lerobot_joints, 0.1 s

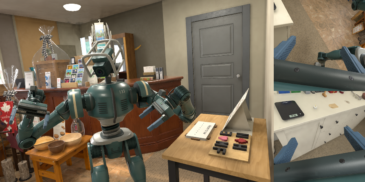R joints 1 57 52 144 -111 93 -1, 367 -393 364, 90 -2 -44, 17 -90 40, 110. L joints 58 37 -32 101 -68 88 -28, 435 85 300, -15 -84 -53, -98 4 21, 105. Torso joints 380. Base. Camera 1184 -185 570, -94 30 -16, 32 94 -9
{"right_j1.pos": 0.8, "right_j2.pos": 57.2, "right_j3.pos": 52.2, "right_j4.pos": 143.8, "right_j5.pos": -111.5, "right_j6.pos": 93.4, "right_j7.pos": -0.9, "right_grip.pos": 100, "left_j1.pos": 57.6, "left_j2.pos": 37.3, "left_j3.pos": -32.5, "left_j4.pos": 100.7, "left_j5.pos": -67.5, "left_j6.pos": 87.8, "left_j7.pos": -27.9, "left_grip.pos": 95, "t1.pos": 380.0, "forward.pos": 0.0, "left.pos": 0.0, "turn_left.pos": 0.0}

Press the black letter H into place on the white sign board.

{"right_j1.pos": 0.8, "right_j2.pos": 57.2, "right_j3.pos": 52.2, "right_j4.pos": 143.8, "right_j5.pos": -111.5, "right_j6.pos": 93.4, "right_j7.pos": -0.9, "right_grip.pos": 100, "left_j1.pos": 54.4, "left_j2.pos": 42.6, "left_j3.pos": -30.4, "left_j4.pos": 104.1, "left_j5.pos": -68.0, "left_j6.pos": 85.7, "left_j7.pos": -25.4, "left_grip.pos": 65, "t1.pos": 380.0, "forward.pos": 0.1, "left.pos": -0.1, "turn_left.pos": 0.0}
